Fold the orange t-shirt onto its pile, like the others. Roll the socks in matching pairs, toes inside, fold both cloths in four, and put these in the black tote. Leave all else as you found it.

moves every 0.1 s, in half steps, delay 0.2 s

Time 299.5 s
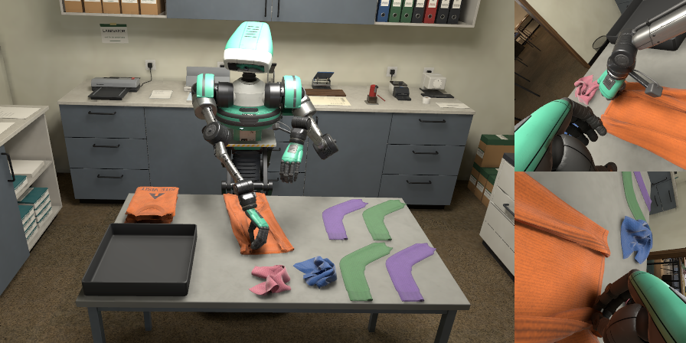C526 R501744596471587461592514462000t517548621i521560626m504555624r488553622l472554609e459672694 L533695645502600505538495592037t515479625i521427625m504427625r487427622l472425610e583693721

Rt500509497i499487496m500496499
Rt500507497i499488496m500497499l500501500
R500498500t499499500i500493497m500500499r500503500l500503500
Rt499490503i500497499m500503500r500506500l500506500
Rt498487504i500499500m500504501r500507500l500506500
Rt499488503
Rt500494501
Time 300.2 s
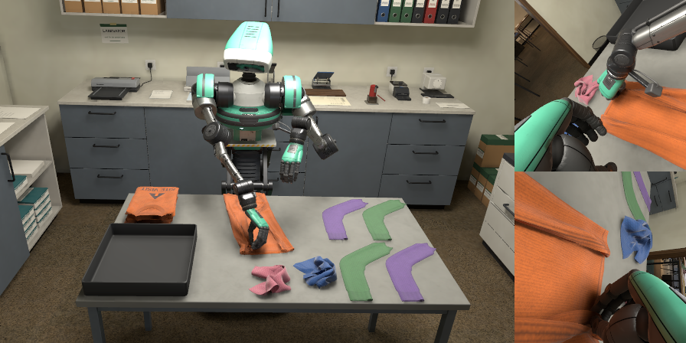C526 R501744596471587461592514462000t516542623i521558625m504557625r488557622l472559609e459672694 L533695645502600505538495592037t515479625i521427625m504427625r487427622l472425610e583693721

Rt500495500i500504500m500503500r500503500l500504500e493502497
R500498500t500498500m500503500
R498498501t500497500i500504500m500504500r500504500l500504500
R499496503t500497500i500504500m500504500r500504500l500504500
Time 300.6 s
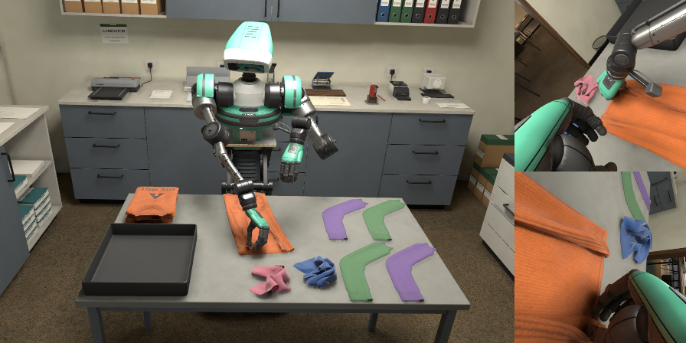C526 R501744596471587461592514462013t515532625i521560626m504560625r488561622l472563609e459672694 L533695645502600505538495592037t515479625i521427625m504427625r487427622l472425610e583693721

R497494502t500496500i500504500m500504500r500504500l500504500
R497486502t500496500m500504500r500503500l500503500e470504493
R496472505i500502500m500502500e450500488
R495452510e432498485
